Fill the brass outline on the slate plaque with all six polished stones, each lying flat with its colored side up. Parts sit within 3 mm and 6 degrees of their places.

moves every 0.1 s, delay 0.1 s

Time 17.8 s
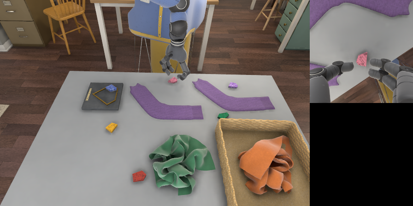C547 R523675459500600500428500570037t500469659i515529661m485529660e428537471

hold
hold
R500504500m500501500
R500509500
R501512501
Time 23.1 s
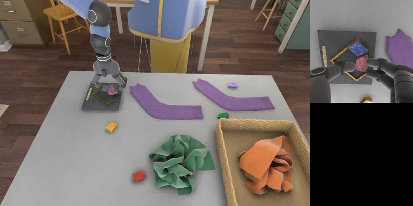C547 R445675430500600500600500495026t500474659i515522660m485522660e367550495

hold
hold
R502498501500501500500
R502499502500502500500
R502500502500502501500
R502502501
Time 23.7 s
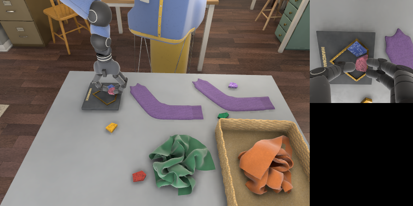C547 R446675430500600500600500493026t500474659i515522660m485522660e367550494

R501503500500501500500
R499503501
R498503502
R500504501
R502504501
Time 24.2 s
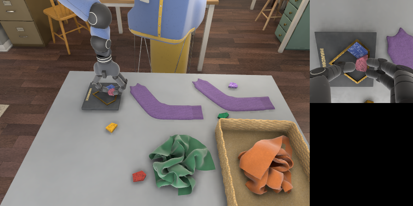C547 R445677430500600500600500492026t500474659i515522660m485522660e366551494

R503503501
R503501501t500503499i500497499m500498499
Rt500499500i500499500m500499500
Rt500498500i500502500m500502500
Rt500497500i500503500m500503500
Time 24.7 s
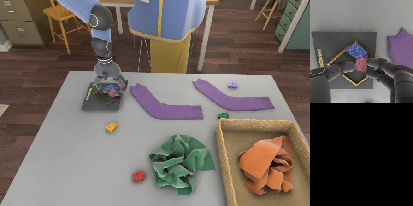C547 R446679430500600500600500492026t500473659i515521660m485522660e367552493

Rt500498500i500504500m500504500
Rt500500499i500503500
hold
Rt500501500
Rt500501500
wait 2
R501488501500497500500e502491503
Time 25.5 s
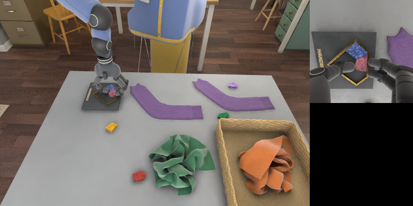C547 R446678430500600500600500492031t500472659i515526660m485526661e367552494

R503476501500494501500t500497500i500503500m500503500
R511467502500489501500
R521466504500483500500t500498500
R535473506500480500500
R547483508500479500500e529485486
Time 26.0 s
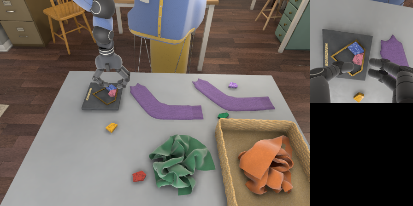C547 R450666431500600500600500508036t500470659i515528660m485528661e370543495

R549493507500480501500e533489482
R545497507500481500500e530494483
R539499507501484500500
R532499506500488500500
R526499504500493499500
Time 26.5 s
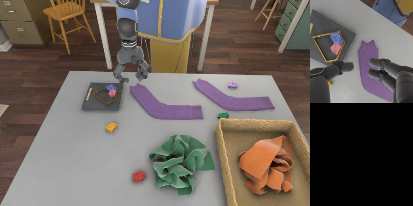C547 R473662435499600500590501543036t500470658i515529660m485529661e386537487

R520499503
R511499502
R504500501500500500500
hold
R501499501
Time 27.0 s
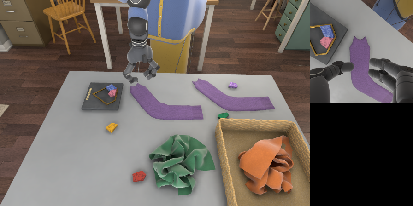C547 R482662436500600500587500549036t500470658i515529660m485529661e392537484

B500500501
B500500507
B500500518
B500500532
B500500544
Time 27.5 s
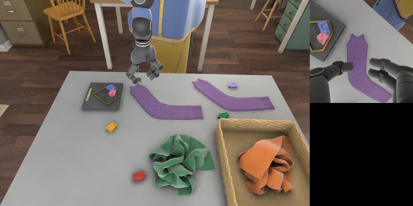C547 R487662435500600500585500552036t500470658i515529660m485529661e394537481

B500500555
B500500564
B500500570
B500500574
B500500576
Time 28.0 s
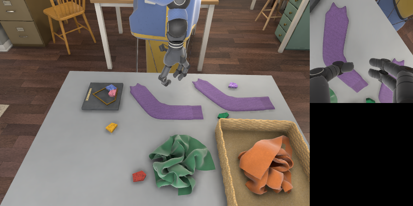C547 R523662433500600500571500570036t500470658i515529660m485529661e419537458

B500500574
B500500570
R501499501 B500500564
B500500555
B500500544
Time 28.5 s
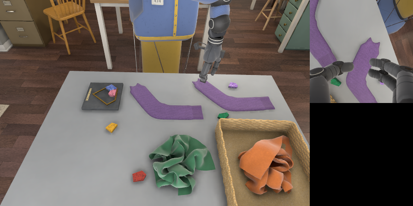C547 R562662441500600500551500586036t500470658i515529660m485529661e457537438

B500500532
B500500519
hold
hold
hold
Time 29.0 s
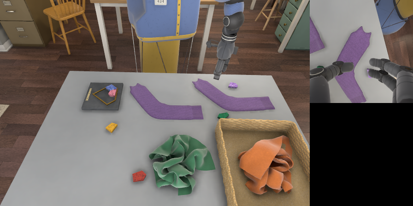C547 R574662446500600500543500590036t500470658i515529660m485529661e473537434

hold
hold
R511505502500499500500
R522511503500497500500
R532517504500495500500
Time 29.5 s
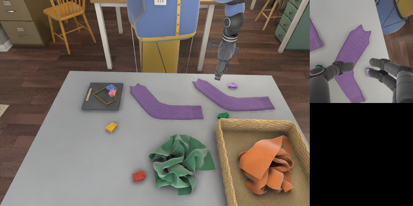C547 R577664446500600500542500591036t500470658i515529660m485529661e474538433

R536519505499493500500
R534518505499493500500e536512503
R530515505499495500500e531510504
R524512503499497499500e524510503
R518509502500498499500
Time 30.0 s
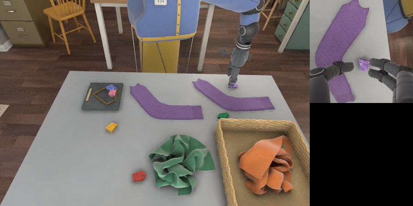C547 R594674448499600500533500595036t500470658i515529660m485529661e493544435

R510504502
hold
hold
R500499501
R501500501
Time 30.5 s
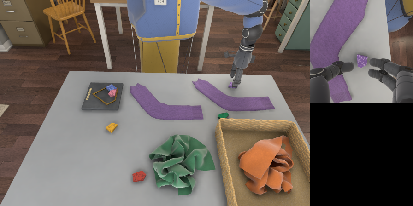C547 R597676448500600500531500595036t500470658i515529660m485529661e497547435

R501504502500499500500
R502509503
R502512503
R501512503
R501510502499499500500
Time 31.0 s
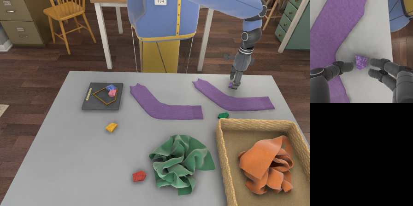C547 R598680449500600500531500595036t500470658i515529660m485529661e499549435

R501508502
R501504501500500500500
R500501501
hold
Rt500506500i500495499m500495499
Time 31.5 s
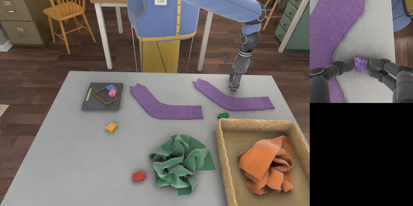C547 R598683449500600500530500595036t500470658i515529660m485529661e500552434

Rm500494499
Rt500505500i500495500
Rt500503500i500495500m500495500
Rt500497500i500500501m500495500
Rm500495500
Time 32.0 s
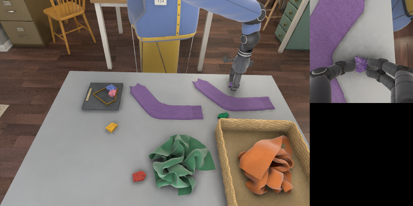C547 R598683449500600500530500595025t500475659i515524660m485522660e500552434

Rt500500499i500499500m500500499
Rt500504499i500497499m500499499
Rt500506498i500495498m500498499
Ri500495498
Rt500506498m500496499
Ri500495498
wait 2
R500488501
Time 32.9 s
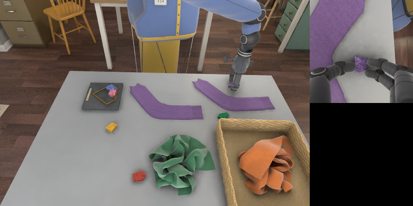C547 R598683449500600500530500595024t500475659i515523660m485520660e500552434

R499475501
R493463500499496500500e488475506
R484459499500492500500e479469506
R467464495500489500500e462472501
R451475493500486500500e451478498
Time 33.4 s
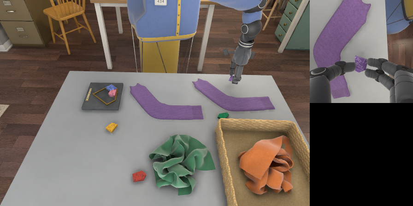C547 R595669449500600499524501597024t500475659i515523660m485520660e494541436

R442486491500484501500e445484496
R440493491501484501500e444489496
R439498491501485501500e442492498
R439500492500485501500e442494500
R440499492500484501500e443495502
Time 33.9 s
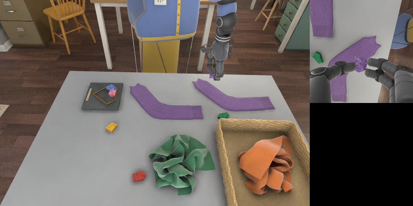C547 R565662444501600500497500600024t500475659i515523660m485520660e464532435

R441498492500484501500e443496505
R440499491500485501500e442497508
R440499491500485501500e442498510
R440499492500484501500e442499512
R440499492500484501500e442501515
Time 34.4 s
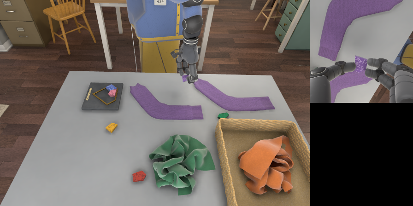C547 R531662439501600500467501595024t500475659i515523660m485520660e431529439

R441499491500485501500e442502518
R441499491500485501500e443504520
R440498491500485501500e443506523
R440498492499485501500e444507526
R441499492499484501500e446509527
